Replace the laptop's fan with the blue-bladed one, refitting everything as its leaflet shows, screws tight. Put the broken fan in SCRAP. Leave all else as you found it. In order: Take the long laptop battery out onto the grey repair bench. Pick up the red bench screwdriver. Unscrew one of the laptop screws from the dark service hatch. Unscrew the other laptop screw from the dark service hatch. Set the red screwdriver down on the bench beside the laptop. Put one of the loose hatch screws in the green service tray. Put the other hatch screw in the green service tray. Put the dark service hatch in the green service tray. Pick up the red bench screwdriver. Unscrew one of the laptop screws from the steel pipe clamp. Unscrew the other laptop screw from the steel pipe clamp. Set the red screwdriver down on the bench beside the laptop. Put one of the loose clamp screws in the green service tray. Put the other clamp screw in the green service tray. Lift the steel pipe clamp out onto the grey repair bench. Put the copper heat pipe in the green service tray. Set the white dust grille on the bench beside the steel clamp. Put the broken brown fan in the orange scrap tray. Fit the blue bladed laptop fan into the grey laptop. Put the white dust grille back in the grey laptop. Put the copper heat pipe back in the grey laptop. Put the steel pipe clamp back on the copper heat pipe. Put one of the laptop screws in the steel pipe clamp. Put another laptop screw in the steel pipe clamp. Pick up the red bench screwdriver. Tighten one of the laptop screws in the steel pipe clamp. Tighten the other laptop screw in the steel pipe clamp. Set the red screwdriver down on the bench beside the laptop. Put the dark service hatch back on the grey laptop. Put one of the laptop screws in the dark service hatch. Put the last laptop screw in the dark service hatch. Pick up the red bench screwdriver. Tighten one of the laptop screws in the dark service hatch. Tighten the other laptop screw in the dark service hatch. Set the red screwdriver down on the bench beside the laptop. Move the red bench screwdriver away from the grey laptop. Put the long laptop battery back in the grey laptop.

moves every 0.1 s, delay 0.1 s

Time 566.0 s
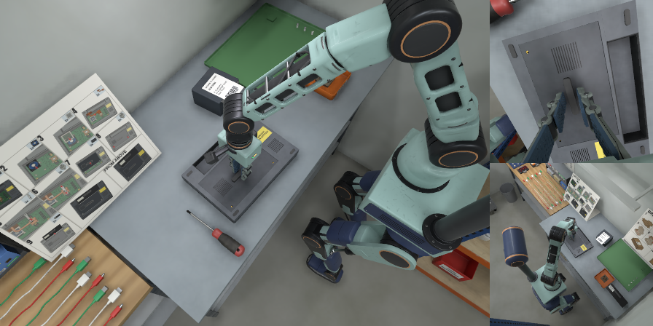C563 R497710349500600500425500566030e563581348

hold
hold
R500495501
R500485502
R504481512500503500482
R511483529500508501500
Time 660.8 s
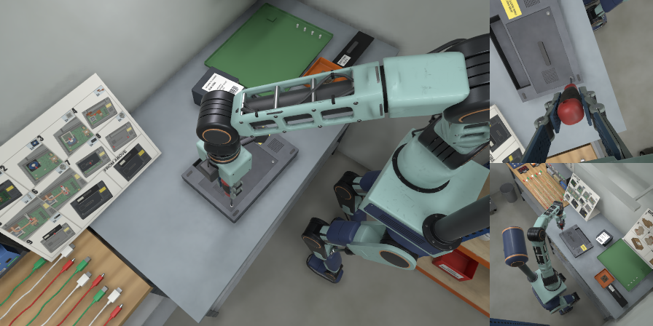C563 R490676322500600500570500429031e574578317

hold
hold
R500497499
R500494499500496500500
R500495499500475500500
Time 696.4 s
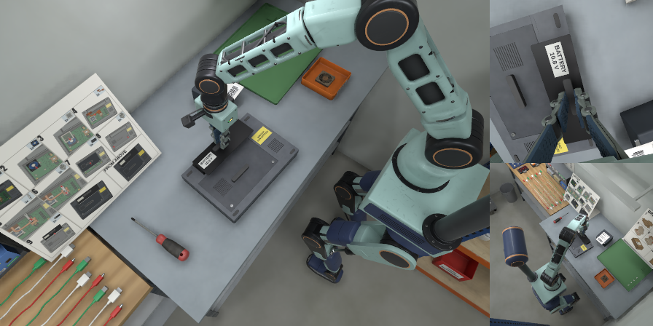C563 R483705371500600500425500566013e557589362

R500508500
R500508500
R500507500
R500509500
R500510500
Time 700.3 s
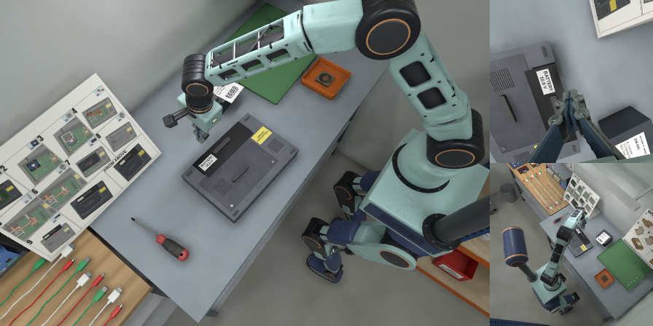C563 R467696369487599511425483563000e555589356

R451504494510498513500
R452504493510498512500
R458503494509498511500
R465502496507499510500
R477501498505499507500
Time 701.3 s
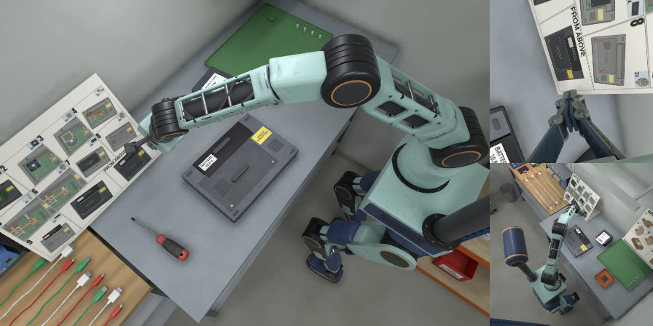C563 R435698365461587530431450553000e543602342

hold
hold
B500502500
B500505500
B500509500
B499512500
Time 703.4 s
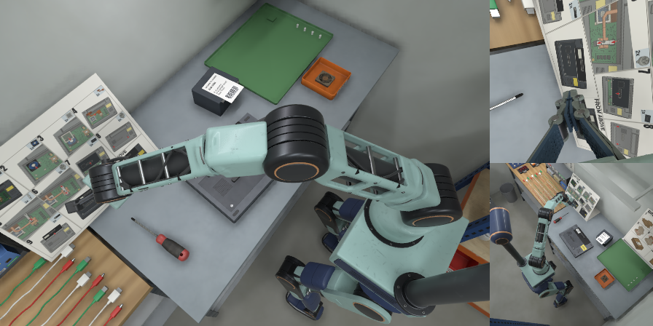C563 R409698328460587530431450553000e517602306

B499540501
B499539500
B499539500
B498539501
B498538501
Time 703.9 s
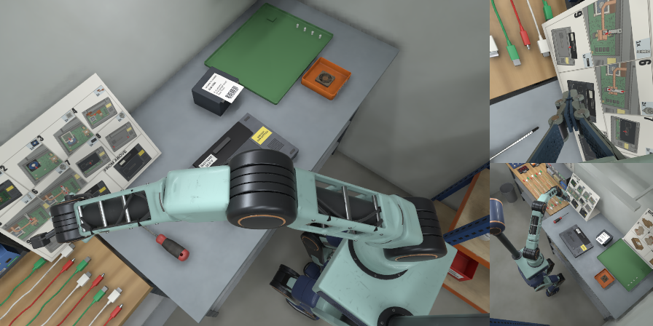C563 R396698310460587530431450553000e504602288

B499537501
B499535500
B499534500
B499533500
B499531501
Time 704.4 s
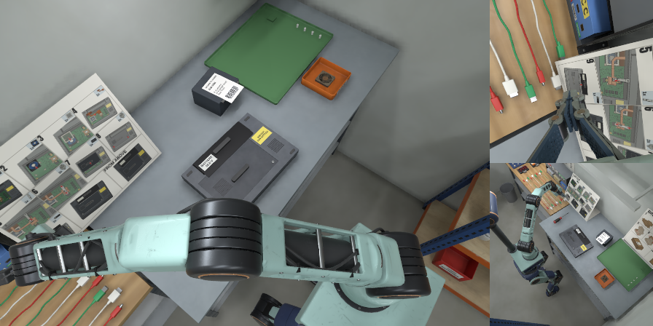C563 R385698294460587530431450552000e493602271

B499529501
B499526500
B499524500
B499522500
B499519501
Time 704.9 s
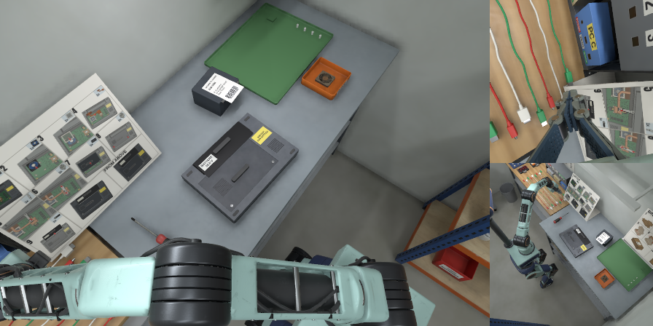C563 R376698281460587530431450552000e484602259

B499517501
B499514500
B500511500
B500507500
B500504500
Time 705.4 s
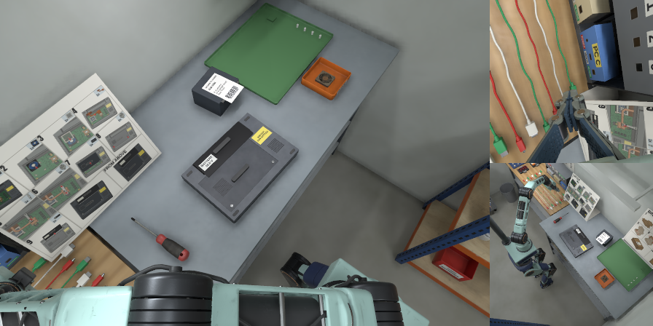C563 R371698273460587530431450552000e479602252

hold
hold
R499501501
R497506507
R494511513
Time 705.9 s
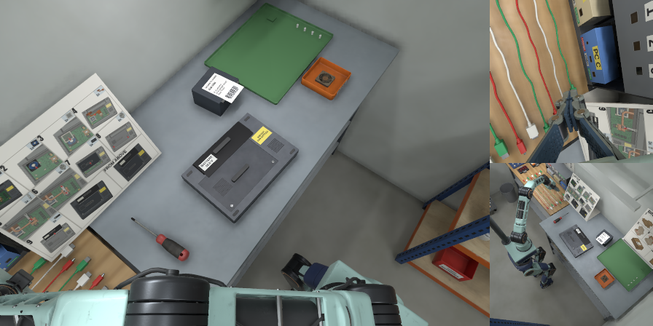C563 R370698273460586530431450552000e478602251

R492515518500501500500
R490517520
R487517520
R485516518
R486513514
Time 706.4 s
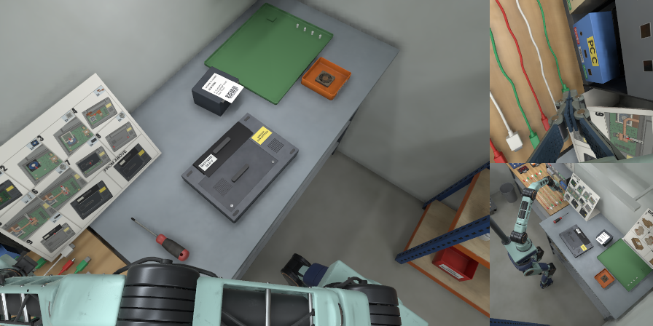C563 R365706282461587530431450553000e473610256

R488510511
R493505506
hold
hold
hold
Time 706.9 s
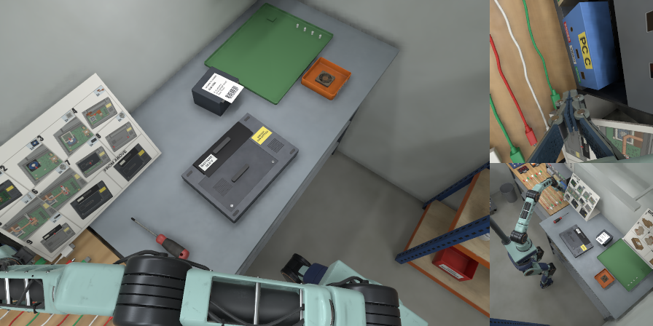C563 R360711287460587530431450553000e470618259

hold
R501500502
R503500504
R504499505
R504499505
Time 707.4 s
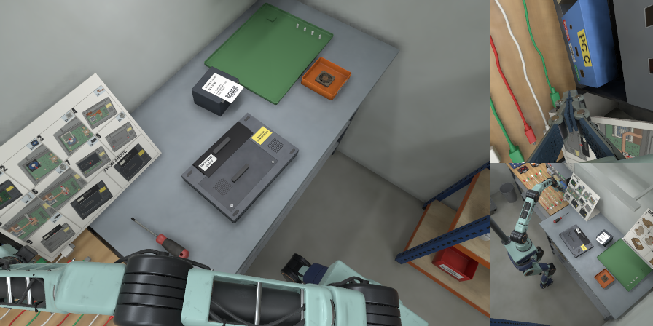C563 R361711288460586530431450553000e470617259

R504500505
R504501504
R503500504
R503500505
R504500505
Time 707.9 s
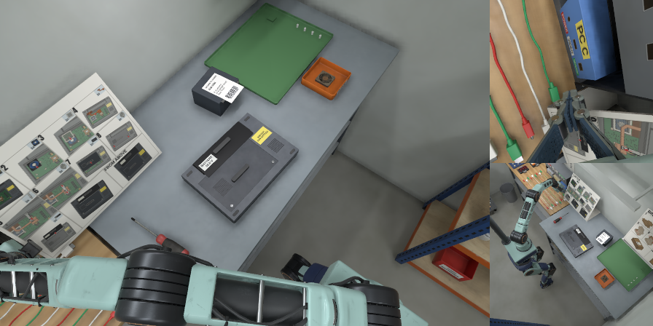C563 R363710290460586530431450553000e471615260

R504500505
R504500504
R504500505
R504500504
R502500503
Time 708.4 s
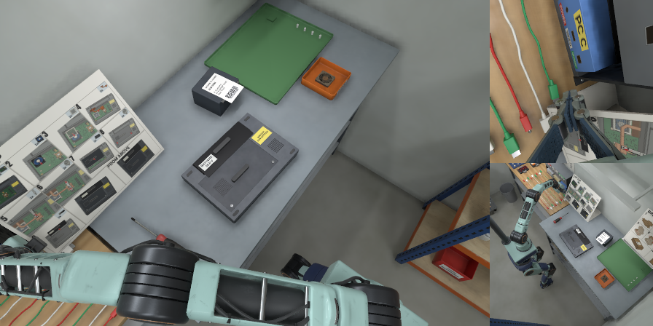C563 R365710292460586530431450553000e472613262

hold
hold
R502500503
R505500506
R508500510
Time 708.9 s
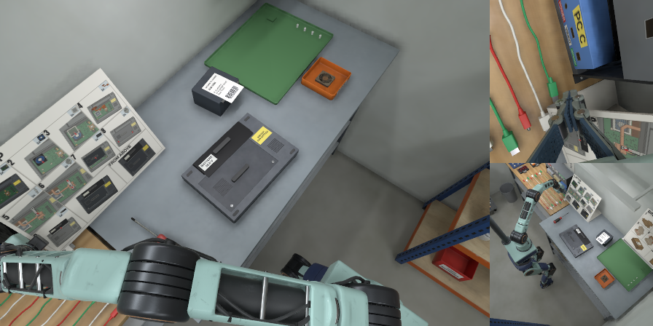C563 R366710294460586530431450553000e473613262

R510500511
R510500512
R511500513
R511500515
R512500514
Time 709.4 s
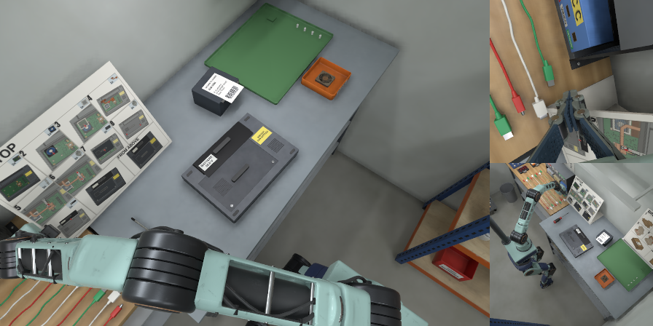C563 R371710300460586530431450553000e475609265

R511500513
R511500514
R511500513
R511500513
R512500513
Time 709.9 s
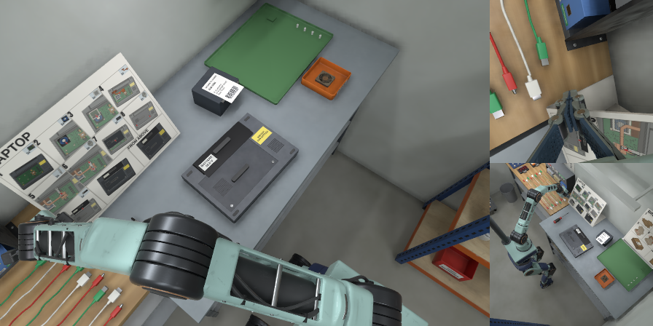C563 R378710307460586530431450553000e479605269

R512500514
R511500514
R511500514
R510500512
R509500511
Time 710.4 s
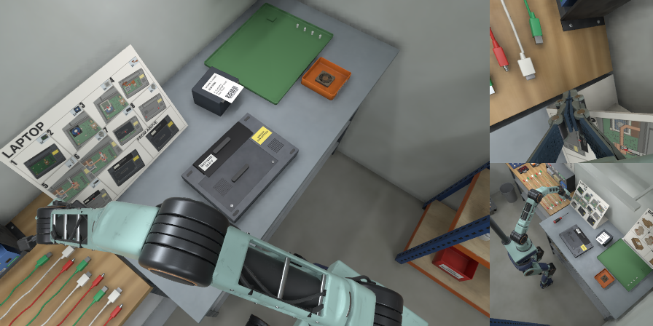C563 R384710315460586531432450553000e482602273

R507500508
R504500506
R502500503
hold
hold
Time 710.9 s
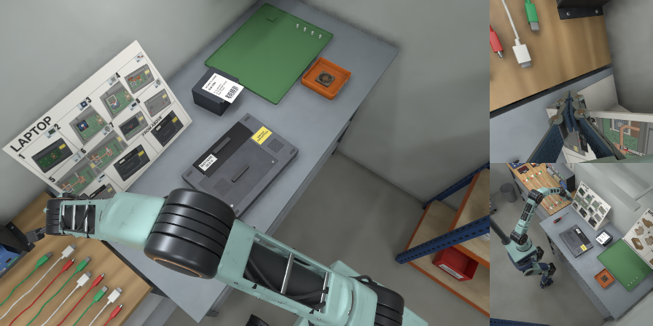C563 R386710318460586531431450553000e484600275

R503496491
R506491483
R515483476
R525479474499500499540
R531476472498500497540
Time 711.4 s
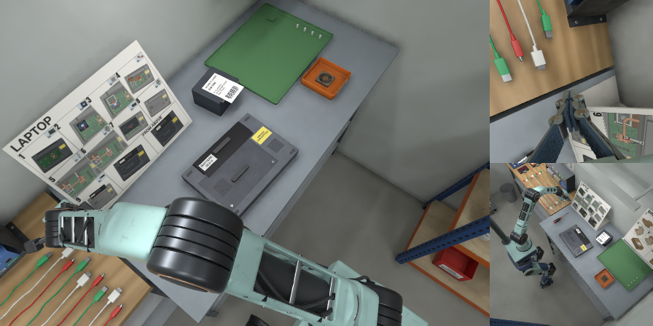C563 R391705310460586530431450553000e487595270

R533476472496500494540
R534477472494500491540
R535477472492500489537
R535476472492500489500
R536476472492500489500
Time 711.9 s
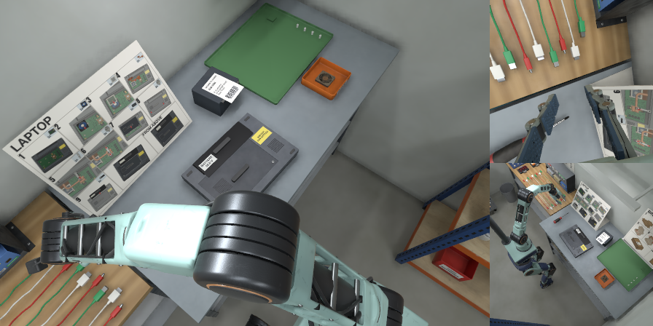C563 R409692295471593522426464557059e501581267

R536476472492500489500
R535477472491500489500
R531479475492500490500
R527482479494500491500
R519488485495500493500
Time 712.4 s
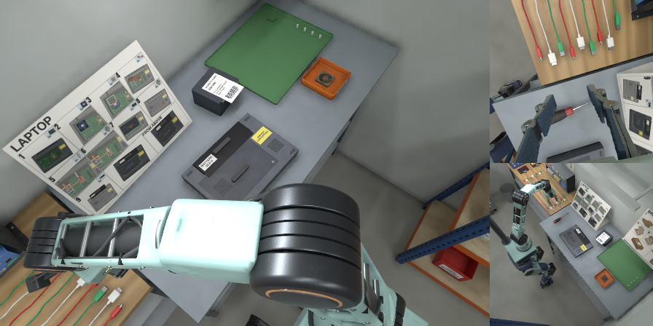C563 R427680281488599509422485560060e514573265

R512493490
R505497495498500498500
hold
hold
R500500501500500499500
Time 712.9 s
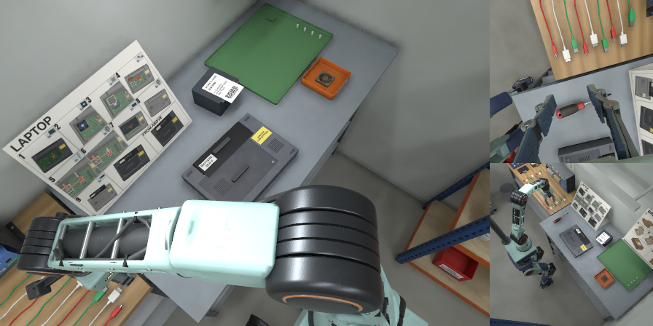C563 R432677277492600505421491560060e517572264

hold
hold
hold
hold
hold
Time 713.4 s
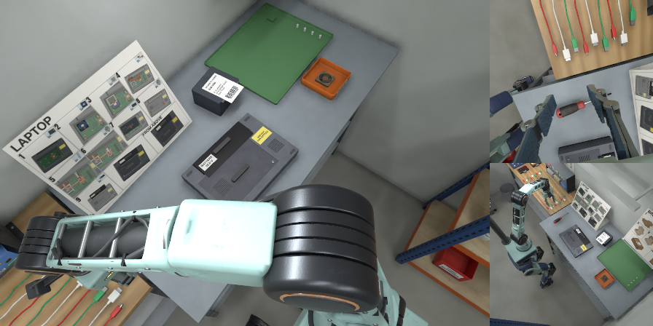C563 R432677277493600505421491560060e516572264

hold
hold
hold
hold
hold
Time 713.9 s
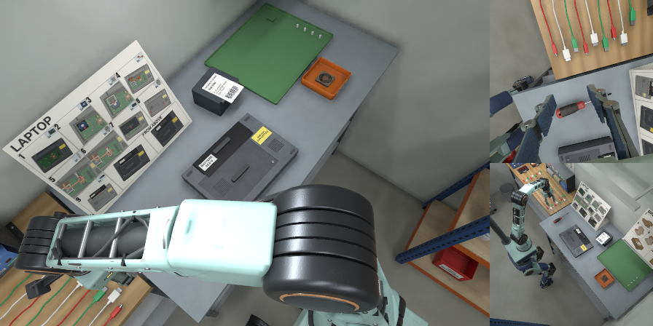C563 R432677277493600505421491560060e516572264

done
